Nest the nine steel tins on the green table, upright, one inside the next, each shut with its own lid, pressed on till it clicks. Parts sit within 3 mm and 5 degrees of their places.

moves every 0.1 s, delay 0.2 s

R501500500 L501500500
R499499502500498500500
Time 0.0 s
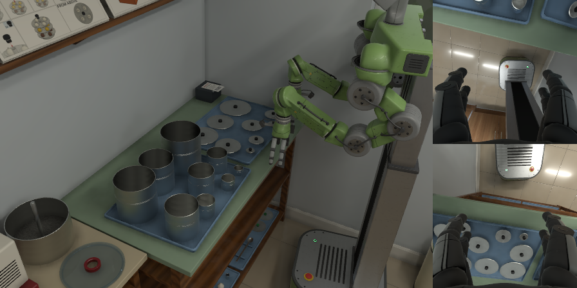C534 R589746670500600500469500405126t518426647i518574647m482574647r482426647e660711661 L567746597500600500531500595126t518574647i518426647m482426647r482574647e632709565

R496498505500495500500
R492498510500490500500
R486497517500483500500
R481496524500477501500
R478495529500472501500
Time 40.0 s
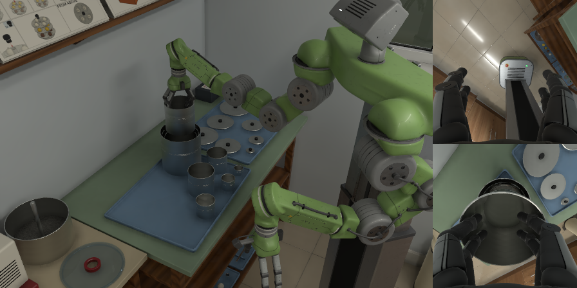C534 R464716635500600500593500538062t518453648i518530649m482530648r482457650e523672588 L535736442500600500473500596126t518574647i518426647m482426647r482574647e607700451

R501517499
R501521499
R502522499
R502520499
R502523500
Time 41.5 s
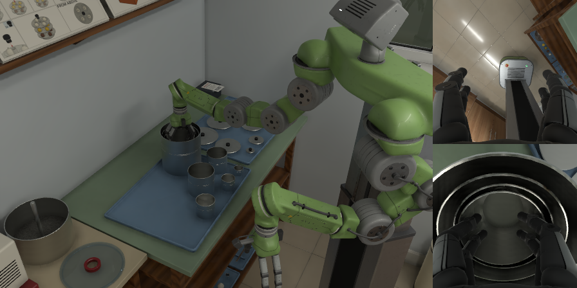C534 R464761635500600500593500537063t518451648i518530650m482530648r482457650e525694587 L535736442500600500473500596126t518574647i518426647m482426647r482574647e607700451

R502502499
R501501499
hold
hold
R502499500
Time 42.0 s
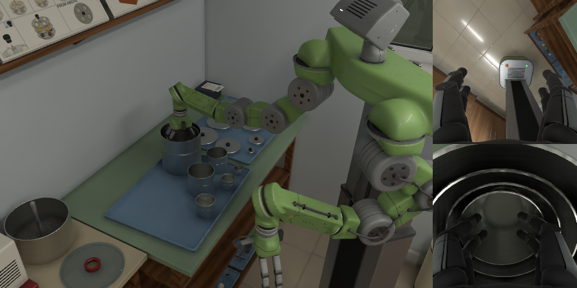C534 R464762635500600501593500537063t518451648i518530650m482530648r482457650e525694587 L535736441500600500473500596126t518574647i518426647m482426647r482574647e607700451

R502497499
R503497500
R503498500
R503500499
R502501499
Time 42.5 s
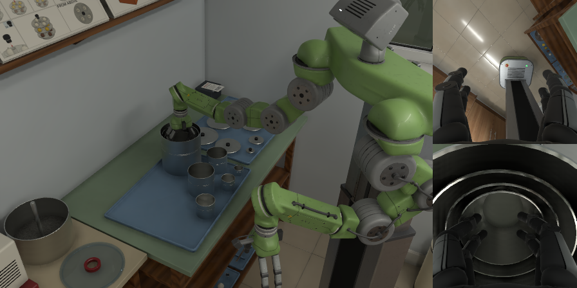C534 R464762635499600501593500537063t518451648i518530650m482530648r482457650e525695587 L535736442500600500473500596126t518574647i518426647m482426647r482574647e607700451

R502502499
hold
hold
Rt501523499i500488497m500488497r500513499
R502502499t501522499i500487497r500514499
Rm500488498
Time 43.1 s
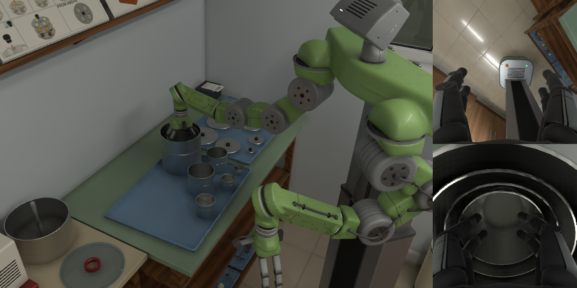C534 R464762635500600501593500537063t518452648i518530650m482530648r482457650e525695587 L535736441500600500473500596126t518574647i518426647m482426647r482574647e607700451

R501499500t500507499
R501499499
hold
hold
hold
hold
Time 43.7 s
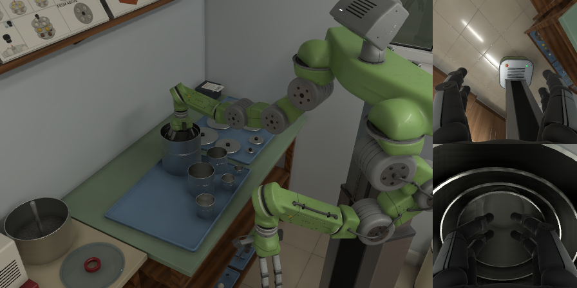C534 R465763635499600501593500537028t519474647i518518647m482518646r482471649e526695587 L535736442500600500473500596126t518574647i518426647m482426647r482574647e607700451

R502492500
R502482499
R501468499
R501458499
R501455499
R502458499
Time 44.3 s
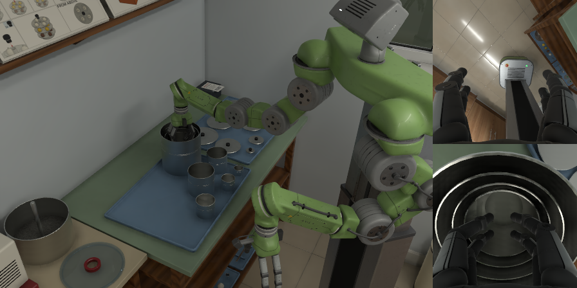C534 R465753635499600501593501537028t519474647i518518647m482518646r482471649e526692587 L535736442500600500473500596126t518574647i518426647m482426647r482574647e607700451

R501468499500500499500
R501480499
R501490499
hold
hold
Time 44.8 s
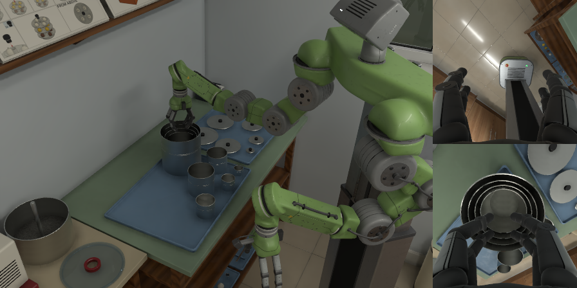C534 R465737635499600501593500537028t519474647i518518647m482518646r482471649e525686587 L535736442500600500473500596126t518574647i518426647m482426647r482574647e607700451

hold
B495497500
B487493500
B478487500
B470482500
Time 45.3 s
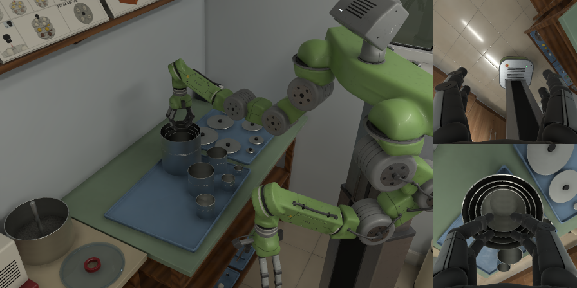C534 R465737636500600501593500537028t519474647i518518647m482518646r482471649e527686589 L536736442500600500473500596126t518574647i518426647m482426647r482574647e609700453

B462478500
B455474500
R502499501 B450471500
B447469500
B444467499
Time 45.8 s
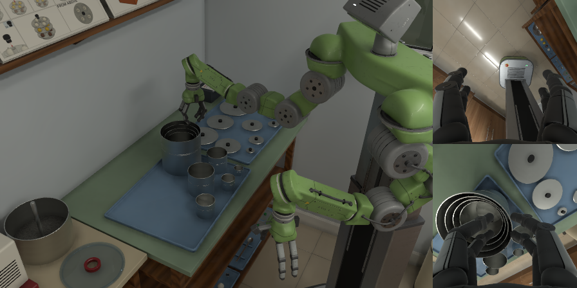C534 R482736653499600501593500537028t519474647i518518647m482518646r482471649e545686607 L552736459500600500473500596126t518574647i518426647m482426647r482574647e627700471

B442466499
B442466500
B444467500
B447469500
B451472500
